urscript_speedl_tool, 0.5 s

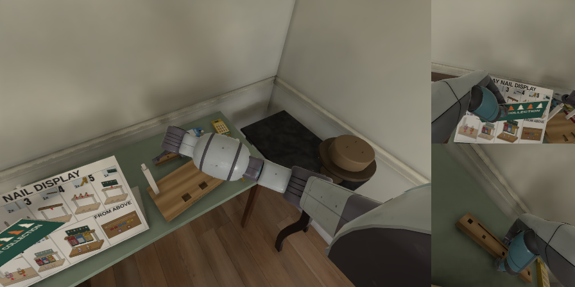R -161 708 562, 23 96 17, -49 -3 87, 19, tips 21 31 153, 23 88 155, 9 54 93. L -492 451 83, 56 68 48, 65 -1 -76, 0, tips 22 -51 153, 25 -69 154, 9 -56 79. Base. Camera 1510, 0 76 65, 100 0 0

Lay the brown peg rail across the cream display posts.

speedl(in_tool([-0.008, 0.001, -0.028, 0.00, 0.00, 0.00]), a=5) # right
rq_move(252) # right
set_thumb([0.001, 0.017, -0.005]) # right
set_index([0.002, -0.022, -0.004]) # right
set_middle([0.000, 0.000, -0.008]) # right
speedl(in_tool([0.000, 0.000, 0.000, 0.00, 0.00, 0.00]), a=5) # left
rq_move(255) # left
set_thumb([0.000, 0.000, 0.000]) # left
set_index([0.000, 0.000, 0.000]) # left
set_middle([0.000, 0.000, 0.000]) # left
set_base([0.000, 0.000, 0.000])
